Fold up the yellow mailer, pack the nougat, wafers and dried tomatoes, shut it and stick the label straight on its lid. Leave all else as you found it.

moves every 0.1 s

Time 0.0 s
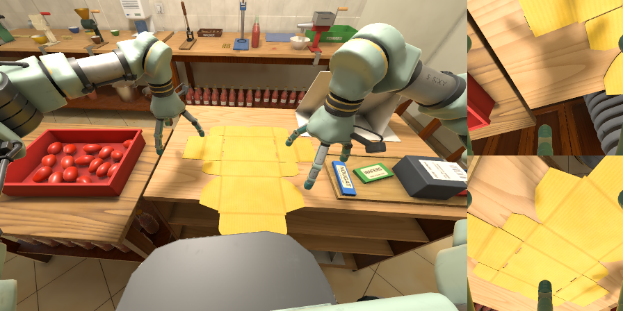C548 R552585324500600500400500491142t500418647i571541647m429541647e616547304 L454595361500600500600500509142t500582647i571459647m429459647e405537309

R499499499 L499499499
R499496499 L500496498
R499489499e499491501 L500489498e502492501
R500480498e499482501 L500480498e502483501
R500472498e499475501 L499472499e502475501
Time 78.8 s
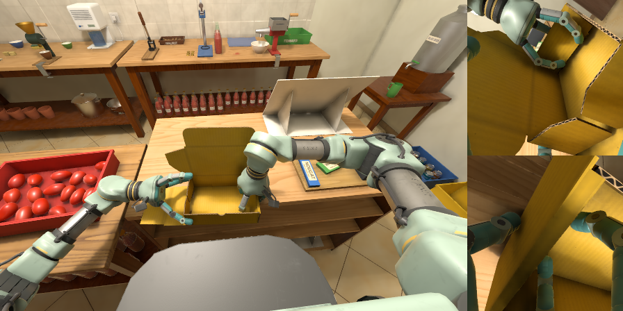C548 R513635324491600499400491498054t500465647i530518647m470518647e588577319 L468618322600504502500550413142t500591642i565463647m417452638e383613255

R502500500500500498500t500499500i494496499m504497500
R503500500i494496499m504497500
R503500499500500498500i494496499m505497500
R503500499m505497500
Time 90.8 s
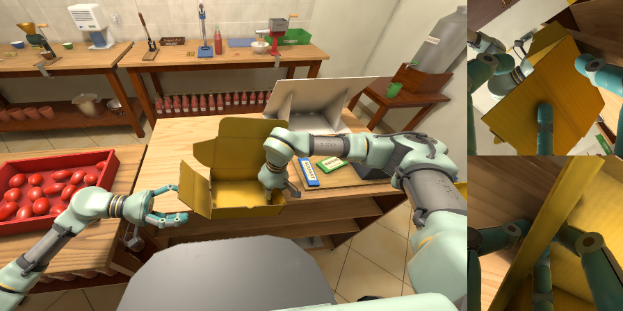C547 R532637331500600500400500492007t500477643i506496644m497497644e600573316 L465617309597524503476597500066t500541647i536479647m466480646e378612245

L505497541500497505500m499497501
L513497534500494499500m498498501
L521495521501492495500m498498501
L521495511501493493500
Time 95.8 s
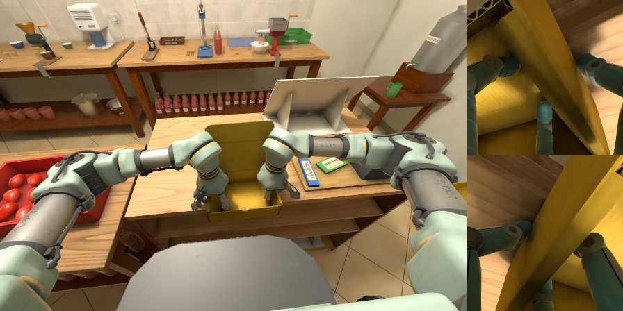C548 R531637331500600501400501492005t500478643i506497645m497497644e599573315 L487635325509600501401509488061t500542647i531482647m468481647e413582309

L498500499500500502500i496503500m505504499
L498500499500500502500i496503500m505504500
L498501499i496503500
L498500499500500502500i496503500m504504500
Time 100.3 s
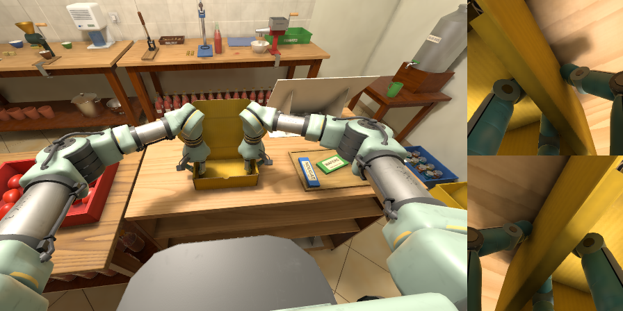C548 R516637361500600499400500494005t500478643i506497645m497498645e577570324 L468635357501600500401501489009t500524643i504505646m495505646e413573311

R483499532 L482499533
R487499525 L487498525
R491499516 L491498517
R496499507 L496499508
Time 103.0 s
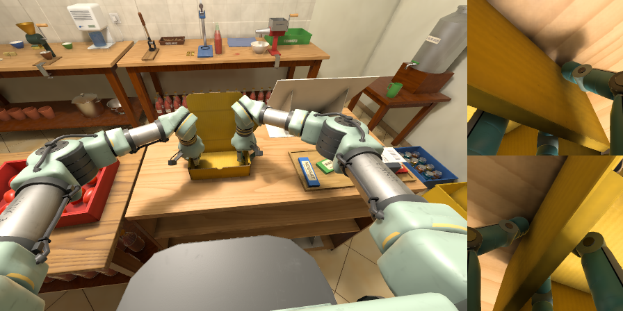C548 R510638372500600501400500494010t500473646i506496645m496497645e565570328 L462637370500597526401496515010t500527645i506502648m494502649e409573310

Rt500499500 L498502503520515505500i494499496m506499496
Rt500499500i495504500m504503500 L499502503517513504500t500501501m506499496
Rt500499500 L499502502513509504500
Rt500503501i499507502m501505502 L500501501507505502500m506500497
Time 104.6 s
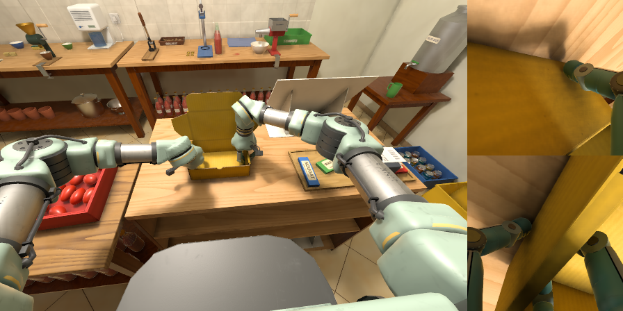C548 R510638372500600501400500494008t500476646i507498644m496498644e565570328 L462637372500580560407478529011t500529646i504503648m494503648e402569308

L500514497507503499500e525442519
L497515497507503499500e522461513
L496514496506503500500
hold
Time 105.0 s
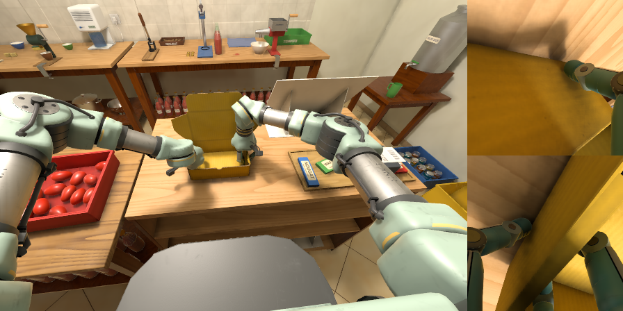C547 R510638372500600501400500494007t500476646i507498644m496499644e564571328 L462637373500579561407478529012t500530646i504503647m494503648e410549314

hold
hold
hold
hold
R501508499502497500500
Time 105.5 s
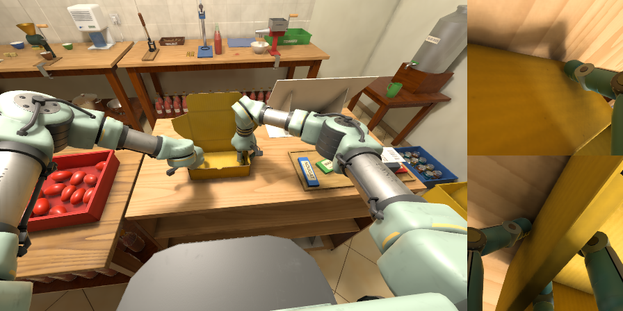C547 R510638372500600501400500494007t500476646i507498644m496499644e564570328 L462637373500579561407478529012t500530646i504503647m494503648e411548314

R501506500506492501500
R502503502511487501500
R502499504516483501500
R502498505519481500500
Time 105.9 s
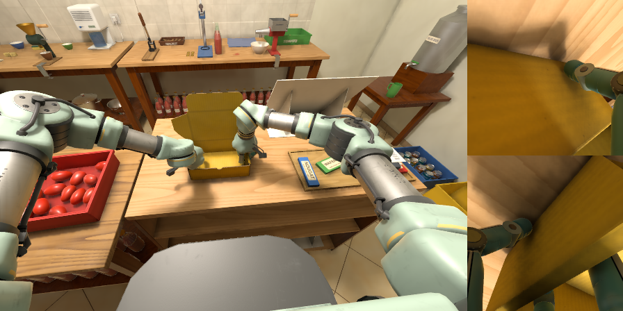C548 R511637373497599515403501477008t500477646i508501646m495501646e570571327 L462637372500579561407478529012t500529646i504503647m494503648e411548314

R502498506520481499500
R502499505521482499500
R501500504521483499500
R500500502518487499500
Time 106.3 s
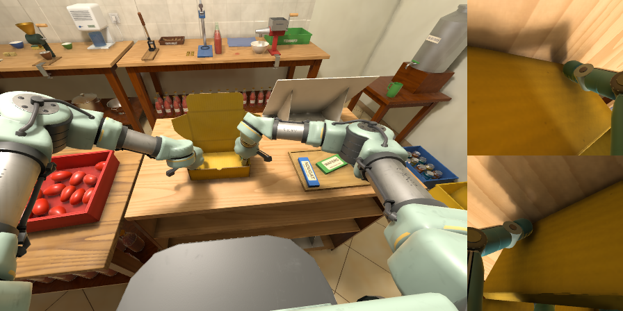C548 R511637375493592539410511458009t500477646i507504647m495501646e578572324 L462638372500580561407479529012t500528646i502504646m492504649e411548313

R500501501514490499500 Li488502494
R501501501509494499500
R502501500
Ri496498498
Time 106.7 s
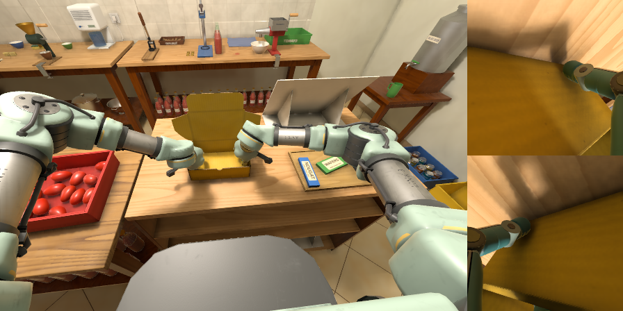C548 R511637375493588547413517454010t500475647i507504647m495501646e580573323 L462638372500579561407478529012t500528646i502504646m492504649e411548313

hold
hold
R503502500504496503500t500506498i493496496m507497496
R503503499507495504500t500508497i490494494m510496494
R504503498510495503500i490494494m511496494e515509493
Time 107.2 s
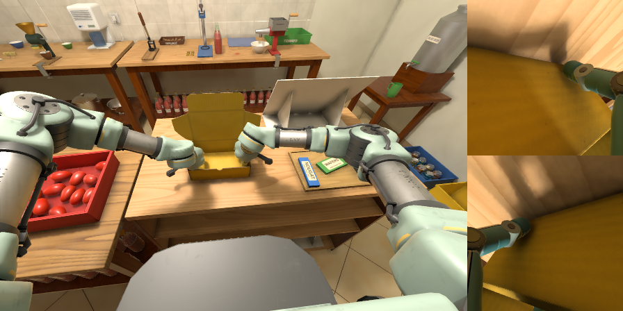C548 R511636375491586550413518454008t500475647i506503646m495499646e581573323 L463638372500579561407478529012t500528646i501504646m492504649e411548313

R503505498510495503500e514506494
R502507498511495503500e509493499
R501510498510495504500e503476504
R499513497510495504500e491460509
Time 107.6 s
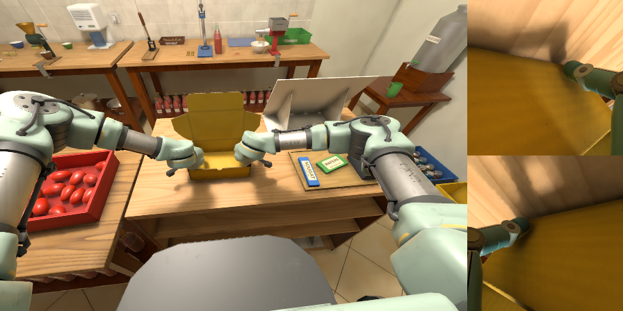C548 R510636376491581558413522457008t500474647i506502646m495498645e580568325 L462637372500579561407478528012t500529646i501504645m491504649e411548313

R503516498508495504500e481451510 L496512497
R505515499507495503500e488469505
R507514499e498492501
hold
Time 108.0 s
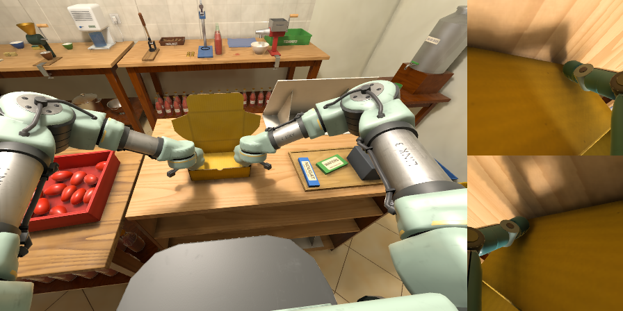C547 R510637376492580560413523457009t500473647i505500645m495497645e572550328 L463638372499579561407478528012t500528646i501504646m491504649e412548314

hold
hold
hold
R506511499503495504500 L497509498503503499500
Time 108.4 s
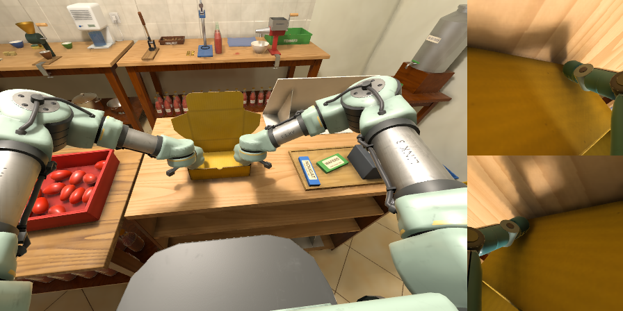C548 R510636376492580560413523457009t500473647i505500645m495497645e571548328 L463637372499580560407478528012t500528646i501504646m491504649e412547314

R506509499499496503500e518516497 L497507498499502498500e491512497
R507504500493498503500t500510497e518512497 L498502498493500497500e488511495
R510499499488499502500e517511497 L501497497488498496500e490510496
R520497497487501504500 L513496495487496495500
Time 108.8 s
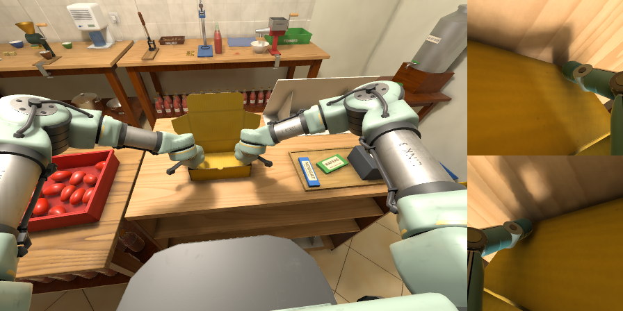C548 R512637375494587549412518457006t500477646i503503645m493498646e573550327 L463638370499586551405483527011t500527645i501503646m490503649e411549313

R530497494489503504500t500506498i493494496 L527497492489495495500
R539498492491506504500i492493495m513498494e531493491 L537498491491493496500
R541498491492507503500i491493494e527490491 L540499490492492497500
R541499491492508502500i492495495 L541499491493491497500
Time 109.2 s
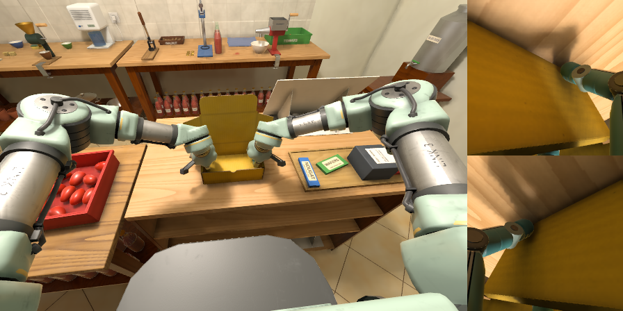C548 R525637372493591540408510462006t500478646i504503646m494499646e583548324 L476637367499591540402490519009t500526645i501502646m491503649e418550315

R539499492492508501500t500506498 L539499491493491498500
R537499492492508500500 L537499491492491498500
R535499493493508500500 L535500492493492498500t500498499i490502494m518502491
R528500494494507500500i491494495 L528500493494494498500i489503494m519503490
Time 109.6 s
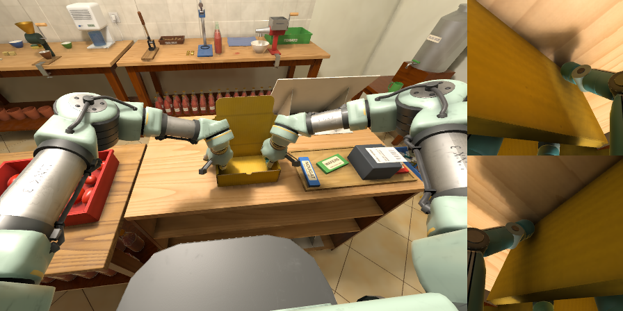C548 R538637369496595532404506471005t500479646i504503646m494500647e593546320 L489637364498595532401494509010t500526645i502503646m491503649e431551318

R519500495496505500500 L519500495496496499500t500497499
R509500497 L509501496
Rm513496493 L503501498
Li488503493
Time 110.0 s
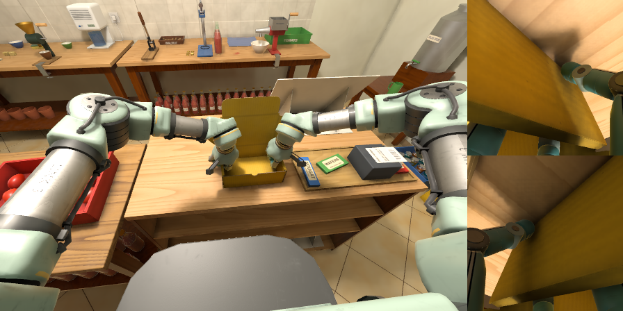C548 R541637368497596529404505474005t500479646i504503646m494500647e596546318 L493637364497595530400495507010t500526645i502503646m492503649e435552319

R500500499
hold
Rt500504499i493496496m510497495 Li489503494m518503491
Rt500501500i498498499m503499499 Lt500502500i500496498m507497495
Rt500499500i501500500m499500500 Lt500511501i521484502m486484499
Rt500498500i502501500m498501500 Lt500517501i533477501m475479498
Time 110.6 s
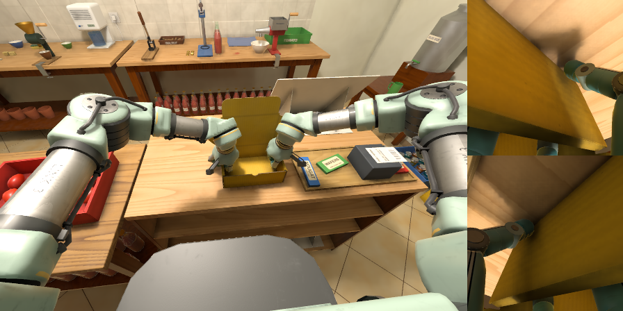C548 R542637368497596529404505474007t500478646i505503646m492501648e596546318 L493637364497596529400495507020t500533646i507498644m488495647e436552319

Rt500497499i503502500m498502499 Lt500515501i531479501m470479499
Rt500496500i505502500m497502499 Li536477501m478486499
Rt500488500i521511500m485511499 Li534479501
Rt500480501i532517500m478516500 Li535480501m491495500
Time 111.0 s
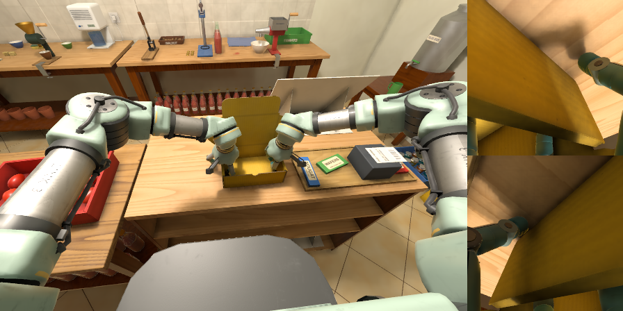C548 R542637368497596529404505474025t500469646i512508644m484507646e596546318 L493636364497596529400495507061t500544646i528483641m467479646e435552319

Rt500476500i541522498m474517500 Lt500501500i533482501m490496500
Rt500485500i539521498m482512500 Li532483501m490497500
Rt500496500i534518499 Li532484502m489497500
Rt500503500i529515500 Li532484502m488498500
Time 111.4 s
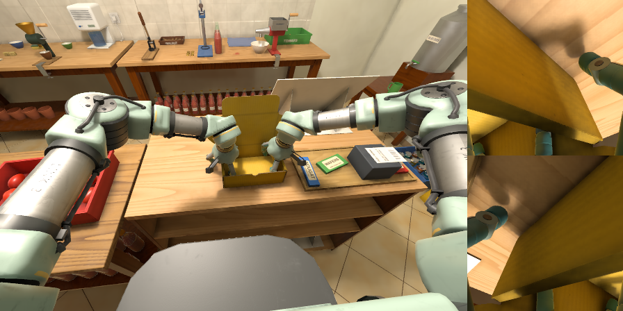C548 R542635369497596529404505474072t500452646i537522640m465521647e596546319 L493635364498596529400495507069t500545646i535479641m465477646e435552320

Rt500505500i525513502m497502500 Li532484502
Ri523512503m497501500 Li532484502m488499500
Ri522512504m497501500 Li532484502m488499500
Ri521511504m496501500 Li531485502m488500500
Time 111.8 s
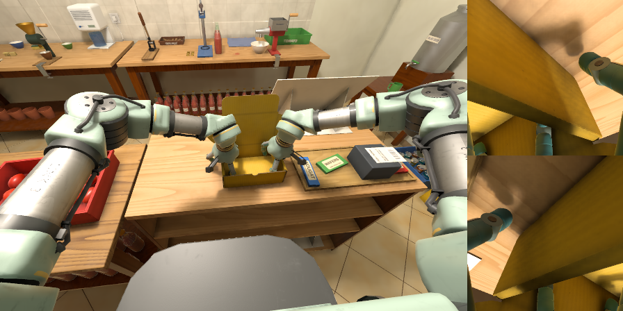C548 R542635369497596529404505474072t500456646i540523642m464522647e596546319 L493635364498596529400496508072t500545646i537478643m463476646e435552320

Ri521511505 Li529486502m488500500
hold
Ri520511504 Li528487501m489500500
Ri519511503m498500500 Li528487501
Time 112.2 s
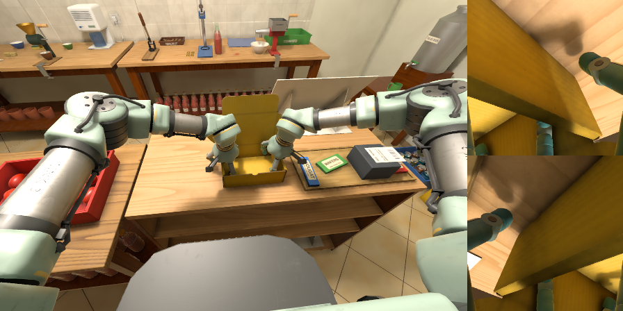C547 R541634369497596528404504474073t500456646i540522645m462522646e596545320 L493635365498596528400496508073t500545646i537478644m461477647e435552320

Ri518510503 L499510499501499501500m490501500
Ri518510503 Li528488502m490501500
R501510499i517510503 L499508500
R501504498m499500500 L499502499i528488502
R500497498m501499500 L500494499
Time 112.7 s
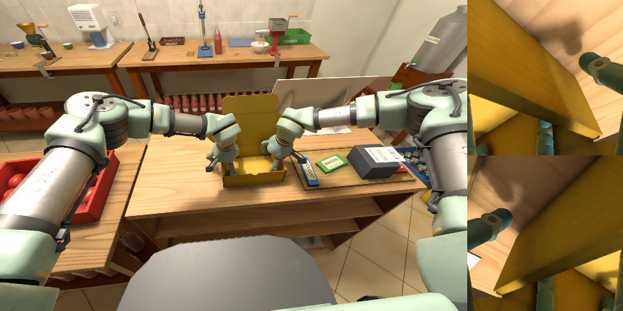C547 R542634369497596528404504474073t500456646i539522647m461522646e596545319 L493634364498596528400496508073t500545646i536478646m460477647e435551320

R499485495i517510502e501487498 L501480496
R498471491m501499500 L501465492m492501499
R498456488i505503499m501500500 L501450488502500500500i504498498e495462496
R497448483499501500500i488493498 L497444483501504501500i483507500m505500500
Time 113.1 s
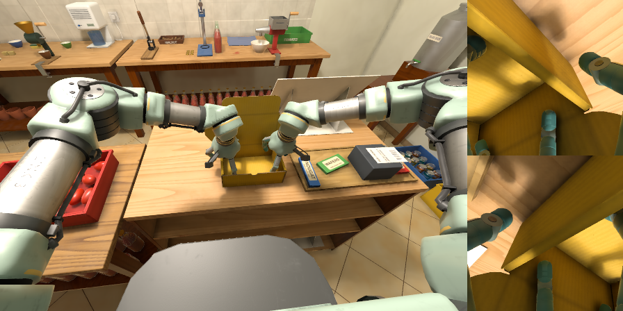C548 R541625365497596529404505474084t500456646i554531649m462522646e598538315 L494624360498596529400495507095t500545646i562468647m452478646e434543317

R494452471491507500500i484491498 L482447478498518503500i479509500m508499500
R490463461482513501500i487493498 L465455477494534506500i483507499m508500500
R487477461478516500500 L451462482493546507500i491504499
R487488467479514500500 L445468489492550506500
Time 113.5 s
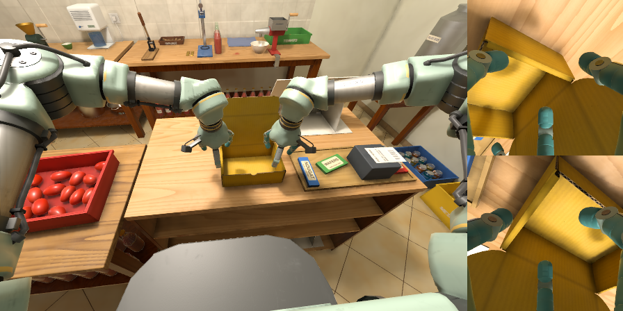C548 R539611354499599512401501486072t500456646i539522647m462522646e597529315 L483607354501597525410490542076t500545646i541476646m460477646e420528313

R491495480486509499500 L446472497494549505500m501500500e455480476
R496498490 L449473504495547504500
R500499496498502500500 L453474510496545502500
L455475516497543502500
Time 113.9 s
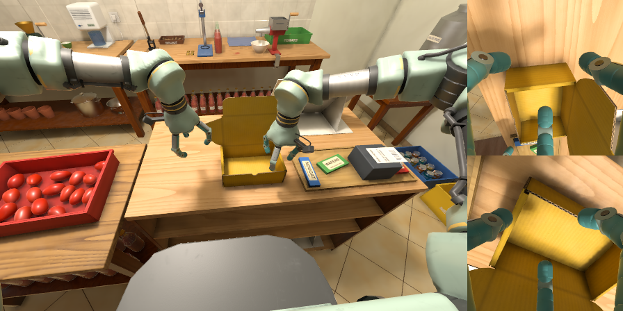C548 R537610348500600500400500494071t500456646i538522647m462522646e596529315 L465596354508599515451491587075t500545646i539477646m461477646e405522304

R500499499 L456477520498541501500
L457478524499539500500
L457479528499537499500
L459480531500536499500
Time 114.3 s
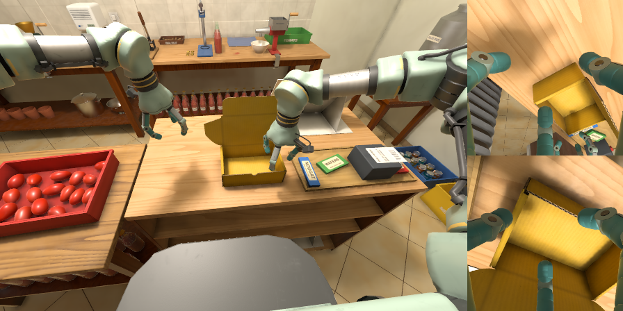C548 R537610348500600500400500495071t500456646i538522647m462522646e596529315 L449588363514599507498493600075t500545646i539477646m461477646e401522301

L464482530500533499500
L470484526501528499500
L481489517501519499500
L491494507
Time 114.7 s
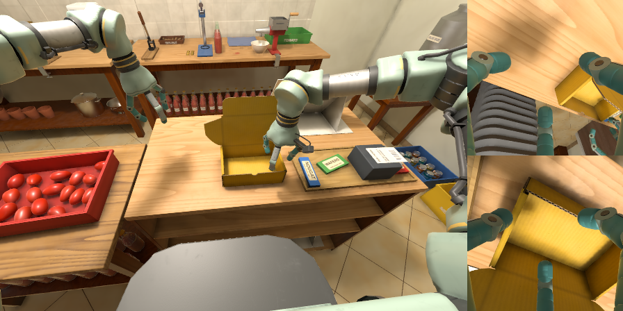C548 R537610348500600500400500495071t500456646i538522647m462522646e596529315 L437583373518598501533493594075t500545646i539477646m461477646e406523304

hold
hold
hold
hold
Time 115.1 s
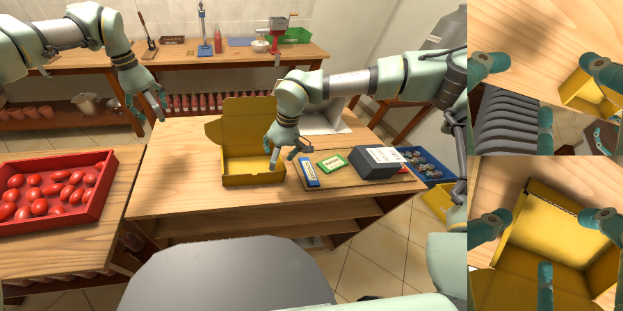C548 R537610348500600500400500495071t500456646i538522647m462522646e596529315 L437582374518598501536493593075t500545646i539477646m461477646e406523305

B500498500
B500489500
B500475501
B500461502
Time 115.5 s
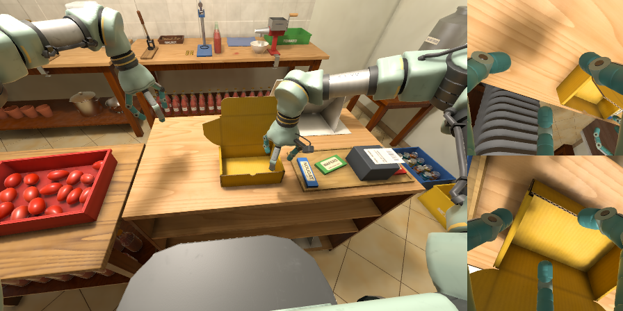C548 R538610348501600500400501495071t500456646i538522647m462522646e599529315 L437583374518598501536492593075t500545646i539477646m461477646e409523305

B499451501
B499445501
B499445501
B500451501
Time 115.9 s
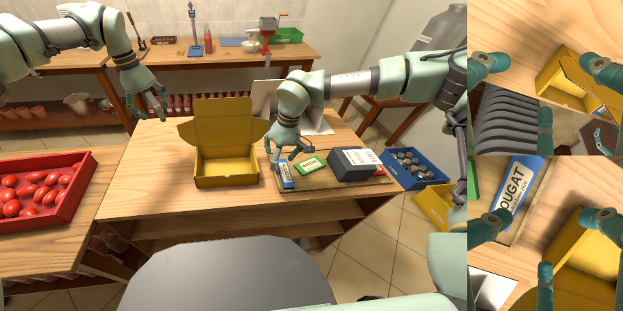C548 R537610348499600500400499495071t500456646i538522647m462522646e595529315 L437582374517599501536493593075t500545646i539477646m461477646e405523305

B500462501
B500475501
B500489501
hold
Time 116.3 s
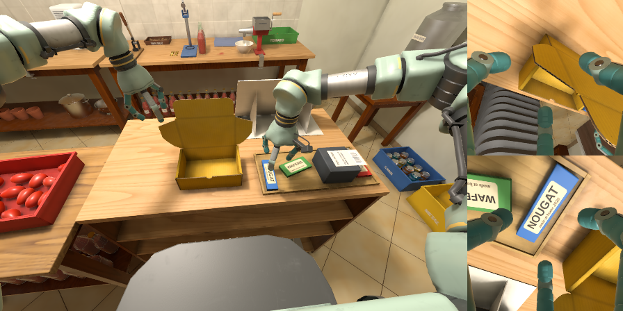C548 R535610348499600500400499495071t500456646i538522647m462522646e593529315 L435582374517599501536493593075t500545646i539477646m461477646e403523304

hold
hold
R504499499
hold
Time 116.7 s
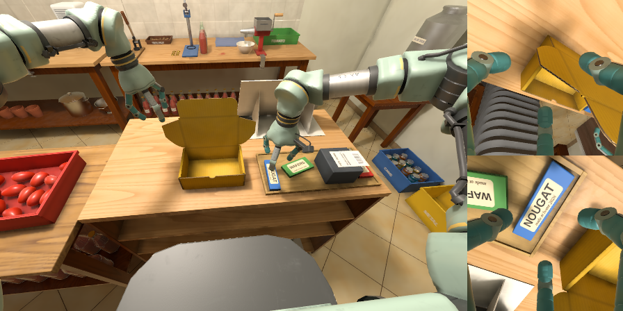C548 R537610348500600500400500495071t500456646i538522647m462522646e596529315 L437583374518598501536493593075t500545646i539477646m461477646e407523305

hold
hold
hold
hold
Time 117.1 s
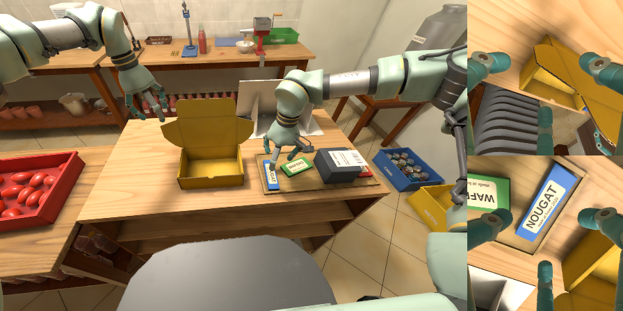C548 R537610348500600500400500495071t500456646i538522647m462522646e596529315 L437583374517598501536493593075t500545646i539477646m461477646e406523305

hold
hold
R498503502500501500500
R495509505500502500500
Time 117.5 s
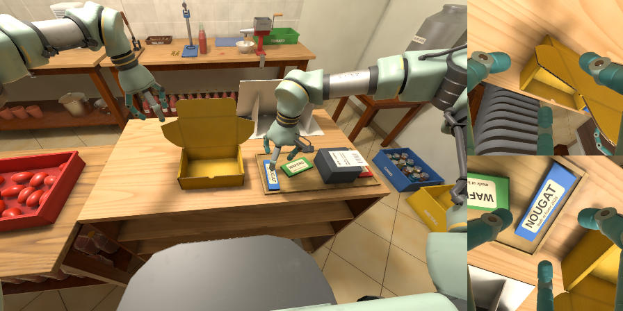C548 R537610349500600500400500495071t500456646i538522647m462522646e595529315 L437583374517598501536493593075t500545646i539477646m461477646e406523305

R493521506500502500500
R493532506500502500500
R496541503
R499544501
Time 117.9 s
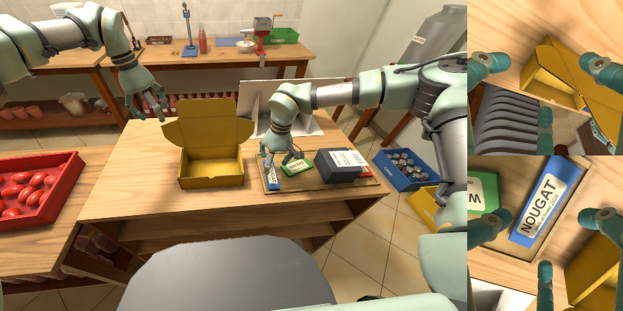C548 R535621351500600499400500498071t500456646i538522647m462522646e592536319 L437583374517598501536493593075t500545646i539477646m461477646e406523305

R500538499
R501528498
R500518498
R500512499
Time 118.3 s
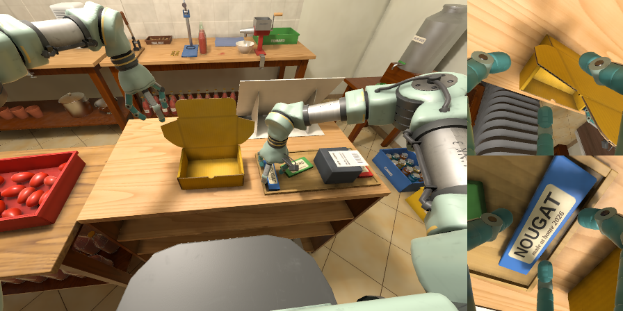C548 R535633351500600500400500498071t500456646i538522647m462522646e591544320 L437583374517598501536493593075t500545646i539477646m461477646e406523305

hold
hold
hold
hold
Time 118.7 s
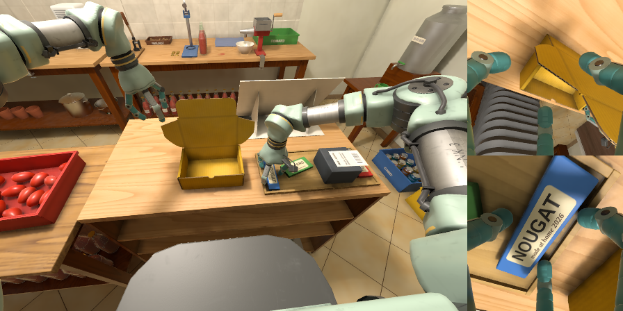C548 R534634352499600499400499498071t500456646i538521646m463521646e591545321 L437582374517598501536493593075t500545646i539477646m461477646e406523305

Rt500508500i493496501m507497500
Rt500512500i490495501m510495500
R502502499t500512500m510495500
Rt500502500i489495500m510494500
